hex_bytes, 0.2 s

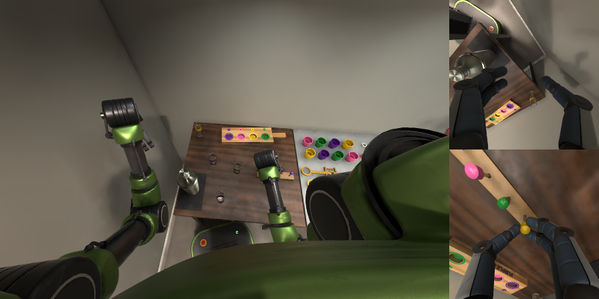R 204 801 343, 0 100 0, -64 0 -77, 6, tips 0 -13 145, 12 12 147, -12 9 147. L -326 563 365, 0 100 0, -66 0 75, 56, tips 0 37 146, 12 -35 146, -12 -35 146. Base. Head -15 60. Camera 885, 0 87 50, 100 0 0

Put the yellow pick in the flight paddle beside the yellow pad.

7C57BB71880080081BFFF8008008008008008008008008008008008008008008008E7800800800800800800800800800800800800800800
